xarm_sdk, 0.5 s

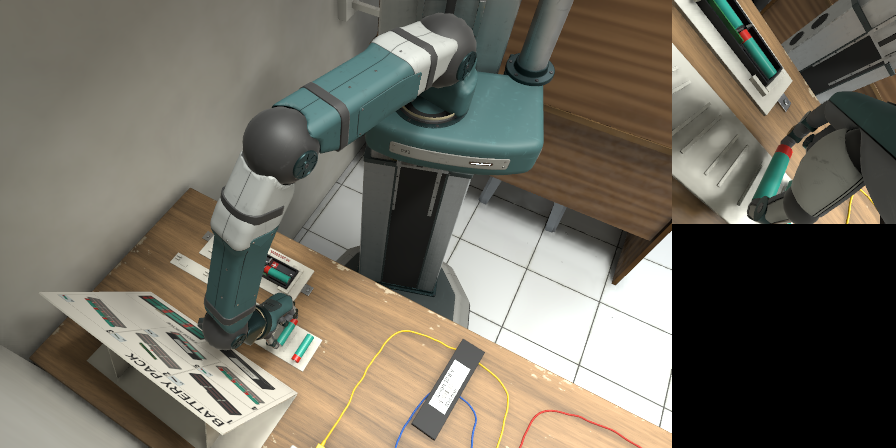R 401 -216 838, 9 18 -98, -96 29 -4, 39, tips 15 10 125, 15 84 126, 6 44 66. Base. Camera 756 -7 1832, -54 -14 -83, -22 98 -2
arm.set_servo_cartesian([400.6, -216.5, 837.8, -177.7, 11.3, -106.2])
arm.set_gripper_position(347)
arm.move_thumb(15.0, 9.8, 124.5)
arm.move_index(15.2, 84.3, 125.6)
arm.move_middle(6.3, 43.8, 66.4)
base.move(0.0, 0.0, 0.0)

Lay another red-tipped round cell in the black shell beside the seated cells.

arm.set_servo_cartesian([348.9, -250.6, 875.5, -150.7, 8.6, -84.4])
arm.set_gripper_position(216)
arm.move_thumb(16.0, 26.4, 123.3)
arm.move_index(16.3, 67.8, 124.5)
arm.move_middle(6.4, 44.8, 62.9)
